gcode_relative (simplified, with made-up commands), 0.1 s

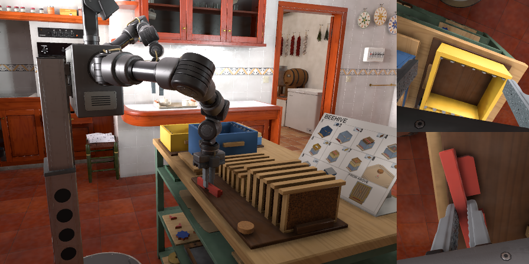R 366 -458 40, -1 0 -100, 100 6 0, 13. L 372 108 325, 0 0 -100, 0 100 0, 110. Base. Camera -128 -1323 470, 45 86 -23, 89 -46 1

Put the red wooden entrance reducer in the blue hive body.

T1 G91 G1 X-0.6 Y0.0 Z2.3 A0.0 B0.0 C0.0 S0.3
T2 G91 G1 X1.3 Y0.9 Z-0.6 A-0.2 B-0.1 C0.8 S110.0
